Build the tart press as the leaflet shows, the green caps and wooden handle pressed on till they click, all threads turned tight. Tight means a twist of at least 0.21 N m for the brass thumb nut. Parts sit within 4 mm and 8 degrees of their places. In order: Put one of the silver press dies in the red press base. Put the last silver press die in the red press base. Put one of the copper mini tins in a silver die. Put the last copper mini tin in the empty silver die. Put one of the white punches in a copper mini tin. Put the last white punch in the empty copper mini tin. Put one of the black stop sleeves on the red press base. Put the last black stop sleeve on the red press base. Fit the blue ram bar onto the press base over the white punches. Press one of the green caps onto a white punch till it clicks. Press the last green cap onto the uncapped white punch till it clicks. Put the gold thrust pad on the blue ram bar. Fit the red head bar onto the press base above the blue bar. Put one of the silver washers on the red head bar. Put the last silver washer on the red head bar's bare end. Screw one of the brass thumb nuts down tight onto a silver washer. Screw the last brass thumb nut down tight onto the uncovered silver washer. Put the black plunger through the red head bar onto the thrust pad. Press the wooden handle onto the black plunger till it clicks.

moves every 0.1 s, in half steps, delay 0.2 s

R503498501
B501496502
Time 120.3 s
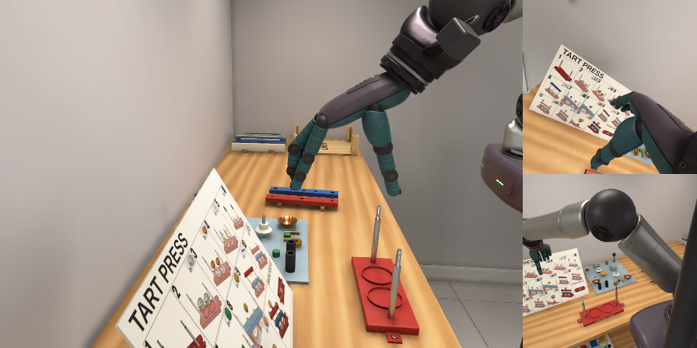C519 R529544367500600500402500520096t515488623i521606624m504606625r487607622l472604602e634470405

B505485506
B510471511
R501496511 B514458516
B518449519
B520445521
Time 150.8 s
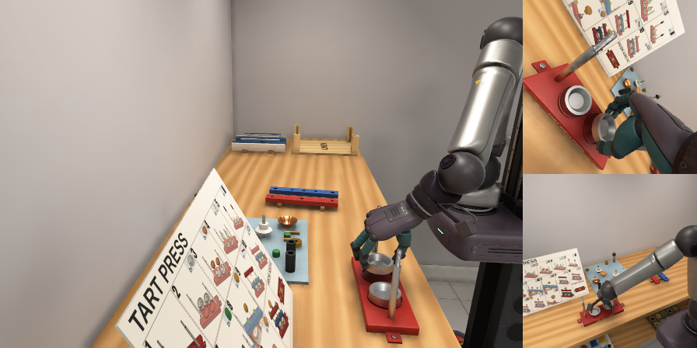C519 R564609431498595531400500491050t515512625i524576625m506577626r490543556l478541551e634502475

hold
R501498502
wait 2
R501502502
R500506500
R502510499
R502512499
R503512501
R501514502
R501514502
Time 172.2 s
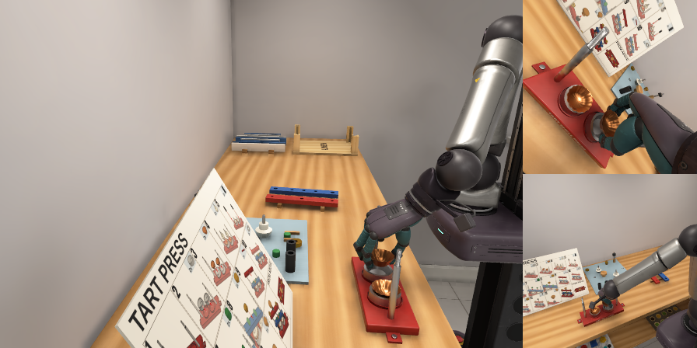C519 R564609431498597525400501492031t515523624i523569626m506568625r490541564l478540558e636501476

hold
Rt500501500
Ri500499500
R501496502t500499500i500501500
Rt500498500i500503500m500503500
Rt500496500i500505500m500505500
R501496502t500489500i500513500m500512500l500500501
Ri500513499m500513500r500500501
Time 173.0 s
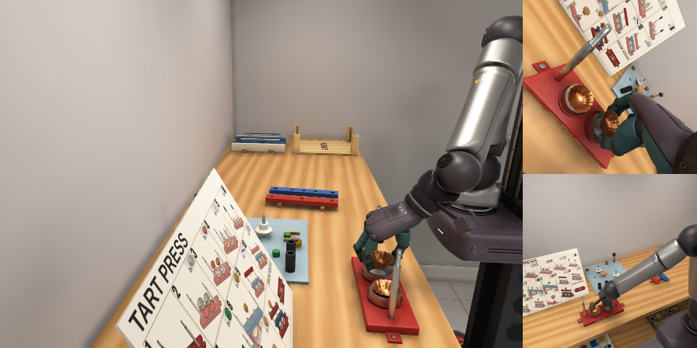C519 R564610431498597525400500492033t515521624i523570626m506569625r490541564l478540558e635501476

R503492501i500509499
R501488502t500497500i500503500r500500501
R496474502l501499501
R485464500498502501500
R459458495
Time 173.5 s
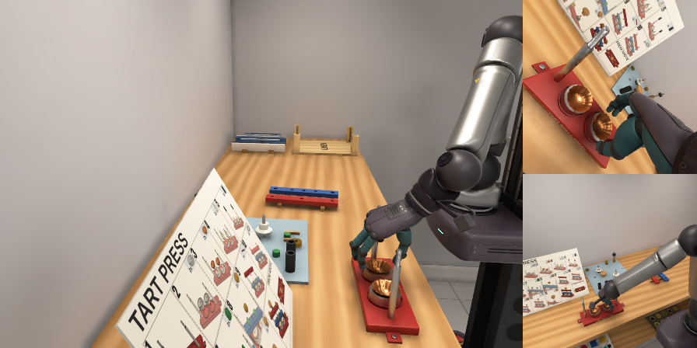C519 R564609431498597526400501492059t515510624i524584625m506583625r490541565l478540559e636501477

R431462494496504500500
R399472496494504500500
R379480504489506500500
R371486522487508501500
R370486542487508501500
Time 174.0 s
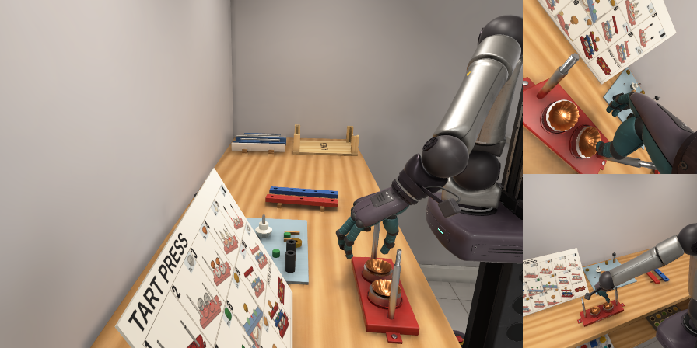C519 R555602430499597524400500494059t515510624i523584626m506584625r490541566l479539560e633501477

R378486567486508502500
R389484588486508502500
R405484606486510502500
R418486618486510502500
R430486624488510503500
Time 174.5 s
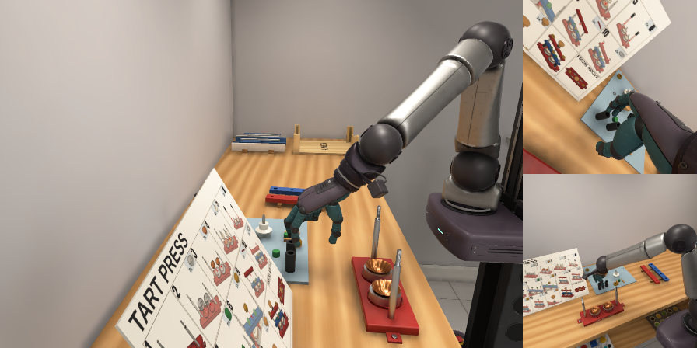C519 R529600439500599515400500499059t515510624i523584626m506584625r490541566l479539560e622504476

R435486628488508503500
R442486627488508503500
R445490624487508501500
R451500608489506500500
R461512589492506501500
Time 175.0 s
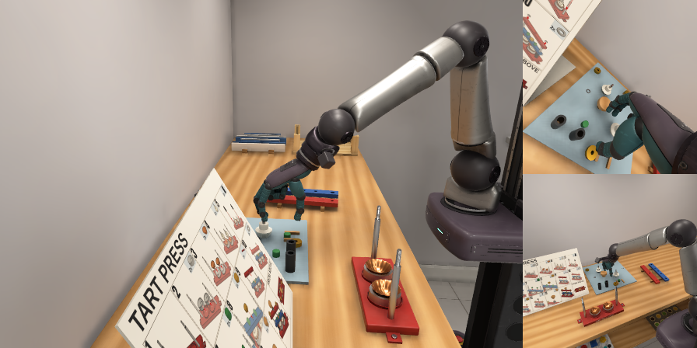C519 R513597463500600506400500506059t515510624i523584626m506584625r490541566l479539560e616504486

R476526562
R487530538496502502500
R494524517
hold
R502504504
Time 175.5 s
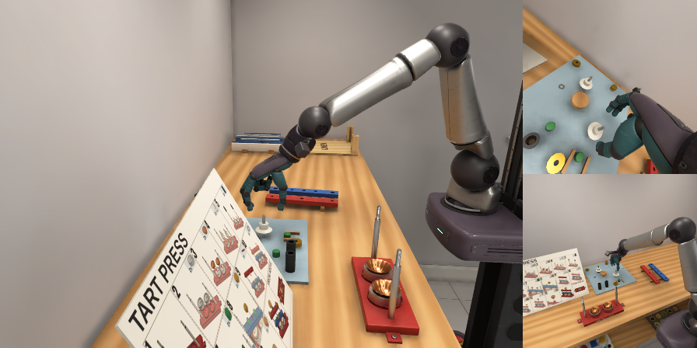C519 R505601480500600500400500509059t515510624i523584626m506584625r490541566l479539560e609505493

hold
hold
hold
R501514502t500512500i500489500m500489501
R501530502
R501544502t500512500i500488500m500488500
